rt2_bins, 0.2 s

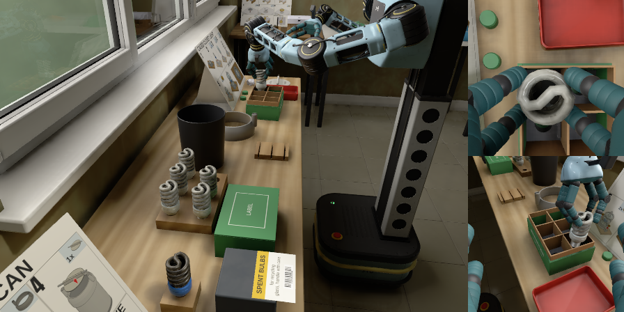R 357 -246 1019, 41 86 -30, 91 -43 0, 112, tips 19 -66 131, 19 66 131, -19 66 131, -19 -66 131. L 520 -101 902, -8 -41 -91, -100 7 6, 28, tips 19 22 130, 19 -23 131, -19 -23 131, -19 22 131. Base. Camera 402 1391 1373, 13 -85 -51, -99 -15 0

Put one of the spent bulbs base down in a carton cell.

0 128 128 128 128 128 128 0 128 128 128 128 128 128 128 128 128 128 128 128 129 127 121 132 131 129 224 128 128 128 128 128 128 128 128 128 128 128 128 128 128 128
